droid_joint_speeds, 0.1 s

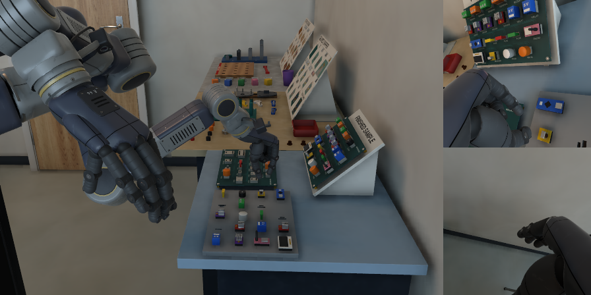R joints -46 100 52 127 -88 -97 -62, 370 -292 1099, 0 0 -100, 94 -34 0, 96, tips 15 -12 123, 21 106 124, 4 106 125, -13 107 122, -28 104 102. L joints -46 40 58 99 -50 -80 16, 528 255 874, 3 2 -100, -73 -68 -3, 8, tips 15 -30 125, 16 -62 126, 6 -44 74, -10 -40 66, -22 -39 59. Torso joints 542. Base. Camera 546 -759 1355, -11 92 -38, 99 11 -3

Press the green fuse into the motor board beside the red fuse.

[0.00, 0.00, 0.00, 0.00, 0.00, 0.00, 0.00, 0.00, 0.000, 0.000, 0.000, 0.000, 0.000, 0.000, 0.000, 0.000, 0.000, 0.000, 0.000, 0.000, 0.000, 0.000, 0.000, -0.26, -0.26, -0.09, 0.19, 0.74, -0.03, -0.76, 0.92, 0.000, 0.000, 0.000, 0.000, 0.000, 0.000, 0.000, 0.000, 0.000, 0.000, 0.000, 0.000, 0.000, 0.000, 0.000, 0.000, 0.000, 0.000, 0.00]
